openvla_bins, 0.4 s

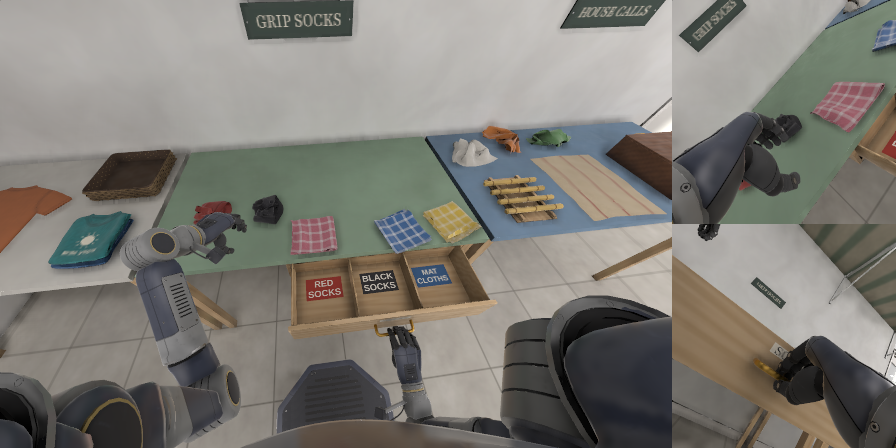R 180 350 720, -10 -37 92, -7 -92 -38, 0, tips 16 38 124, 22 53 125, 4 53 125, -12 55 122, -27 51 109. L -288 44 647, 6 44 90, -27 87 -41, 52, tips 15 -13 124, 21 -81 126, 4 -80 125, -12 -81 122, -27 -83 109. Base. Camera 1491, 0 -61 -79

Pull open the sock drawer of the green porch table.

128 128 128 128 128 128 22 126 110 133 130 138 130 128 134 129 128 134 129 128 132 128 128 128 128 128 128 128 139 128 128 128 128 128 128 128 128 128 128 128 128 128 128 128 128 128 128
